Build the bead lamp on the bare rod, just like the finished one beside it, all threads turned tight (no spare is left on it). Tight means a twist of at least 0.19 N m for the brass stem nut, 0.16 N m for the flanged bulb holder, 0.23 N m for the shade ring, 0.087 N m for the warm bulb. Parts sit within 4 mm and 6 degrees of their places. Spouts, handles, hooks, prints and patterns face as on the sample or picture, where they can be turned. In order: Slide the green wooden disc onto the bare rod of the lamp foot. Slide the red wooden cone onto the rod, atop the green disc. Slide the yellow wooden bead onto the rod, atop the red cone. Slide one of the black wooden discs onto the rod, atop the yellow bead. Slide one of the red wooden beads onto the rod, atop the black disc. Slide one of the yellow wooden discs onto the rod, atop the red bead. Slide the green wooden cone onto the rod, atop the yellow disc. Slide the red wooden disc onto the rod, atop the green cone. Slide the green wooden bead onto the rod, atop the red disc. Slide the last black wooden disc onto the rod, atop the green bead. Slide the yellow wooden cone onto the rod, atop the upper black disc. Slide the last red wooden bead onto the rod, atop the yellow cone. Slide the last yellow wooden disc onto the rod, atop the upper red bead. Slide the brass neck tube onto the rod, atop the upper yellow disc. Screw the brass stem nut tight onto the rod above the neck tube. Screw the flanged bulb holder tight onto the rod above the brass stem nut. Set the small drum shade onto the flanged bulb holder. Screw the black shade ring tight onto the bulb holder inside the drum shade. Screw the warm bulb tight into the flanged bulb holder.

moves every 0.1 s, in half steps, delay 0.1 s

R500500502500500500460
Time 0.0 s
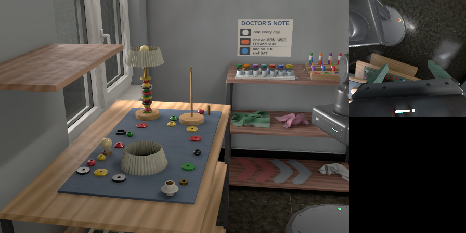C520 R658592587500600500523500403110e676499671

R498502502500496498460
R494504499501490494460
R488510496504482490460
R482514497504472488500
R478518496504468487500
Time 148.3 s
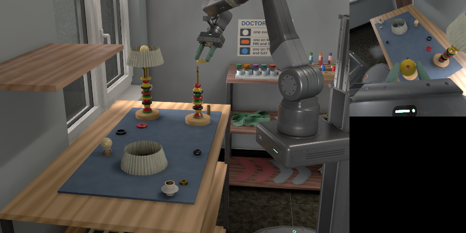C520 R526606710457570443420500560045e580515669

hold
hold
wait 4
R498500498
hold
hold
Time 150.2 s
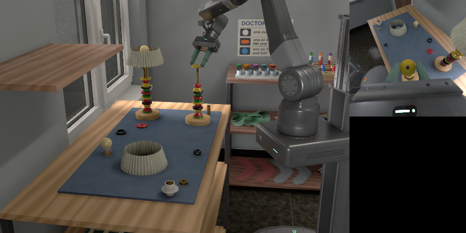C520 R520611703457570443420500560045e577514667

R500554498
R500564498
R500564498
R500546498
R500526498502500500513
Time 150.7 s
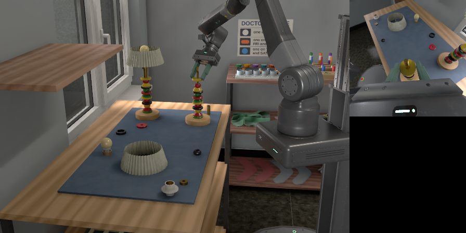C520 R520626703457570443420500560045e572520674

R500510498
R500502498
hold
hold
hold
R512492512
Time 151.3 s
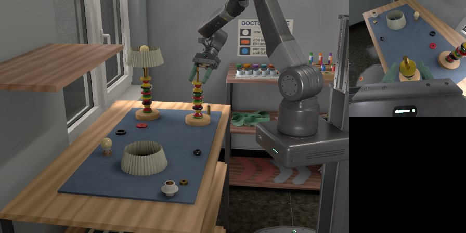C520 R519627703457571444420500560058e572520674

R524490528500500500477
R529502535
R526520537500498500500
R526548541500496500500
R525574545
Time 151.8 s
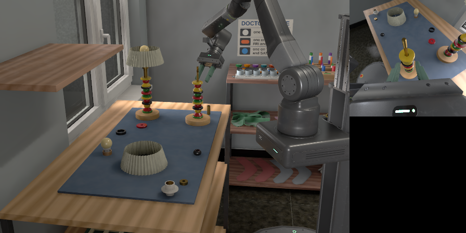C520 R527634714458570443419500559035e573525682

R525588547500498500500
R525588545
R522580540502502500500
R518568536502506498500
R512548524
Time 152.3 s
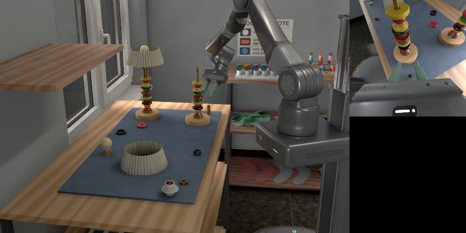C520 R532654725458571443420500560035e571541699

R508528513500502500500
R503512505
hold
hold
hold
hold
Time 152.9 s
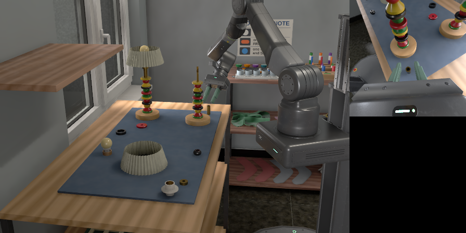C520 R533658727457570443420500561035e571544701

R500510498
R499524496
R499538496
R499542496
R500534498
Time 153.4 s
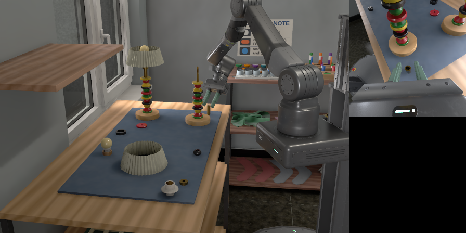C520 R533666727457570443420500561035e570549704

R500520498
R500508498
hold
hold
R500498498500500500476
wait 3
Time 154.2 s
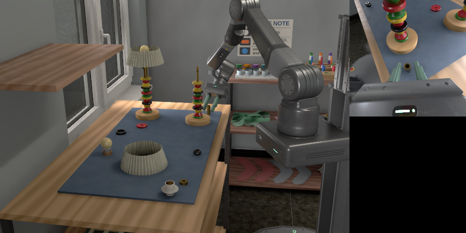C520 R533668727457570443420500561035e569551705

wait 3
R500500498500500500495
hold
hold
R500482498
R499462496
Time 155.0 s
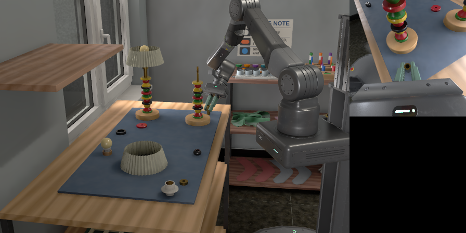C520 R533667727457570443420500561015e570550705

R496434489502498500500
R492414485500496500500
R491404480500496500500
R490404478
R486402475500496500500
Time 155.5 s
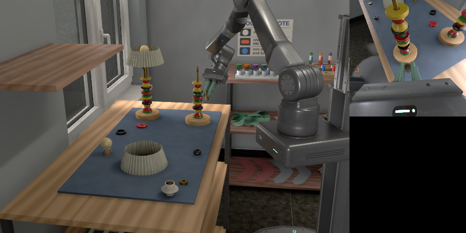C520 R531645723458571443419500559015e572535693

R486404473
R487406471498496500500
R485406469
R483406469500498500500
R485408467500498500500
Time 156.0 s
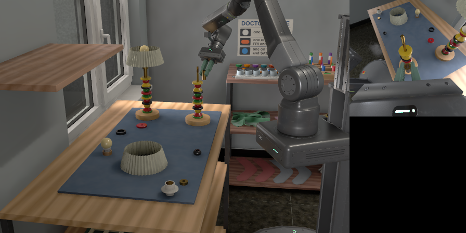C520 R526616714461571442417500556015e576521678

R487420469500496502500
R488434474
R491452480
R494470487
hold
